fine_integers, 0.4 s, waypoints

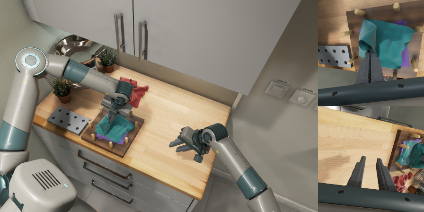R 520 -222 152, 5 50 -87, -2 87 50, 28. L 544 126 116, 0 33 -94, 8 -94 -33, 2. Base. Camera 17 -306 1092, 57 20 -79, 41 -91 6
52047,-22187,15248,-131,29829,7973,2818,54393,12647,11643,-28033,-1083,-180,245,0,0,0

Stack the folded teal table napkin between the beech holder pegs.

52023,-22217,15249,-131,29830,7970,2818,54491,9779,8853,-27558,-1062,-229,413,-1,14,4
